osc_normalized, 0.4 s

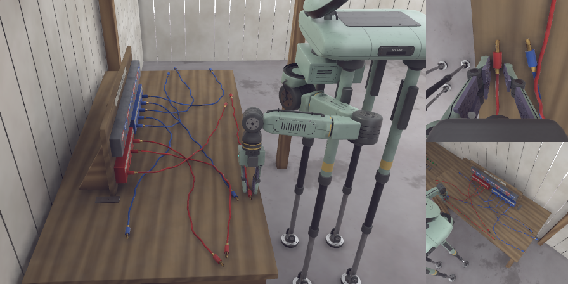R 448 344 23, 0 17 -98, 100 0 0, 22. Base. Camera 645 1427 938, -5 -83 -56, -100 5 1

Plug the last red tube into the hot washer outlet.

[0.000, 0.001, -0.012, 0.000, 0.000, 0.000, 1.00, 0.000, 0.000, 0.000]
